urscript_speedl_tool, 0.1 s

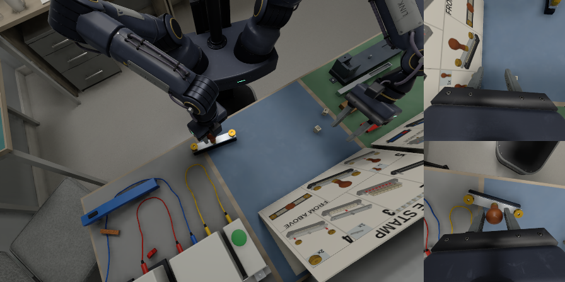R -73 617 281, 0 100 0, 75 0 66, 43. L 310 573 255, -41 85 -34, -43 15 89, 48. Camera 705, -11 92 38, 99 12 0

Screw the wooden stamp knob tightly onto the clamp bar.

speedl(in_tool([0.000, 0.000, 0.000, 0.00, 0.00, 0.00]), a=5) # right
rq_move(203) # right
speedl(in_tool([0.000, 0.000, 0.000, 0.00, 0.00, 0.00]), a=5) # left
rq_move(144) # left
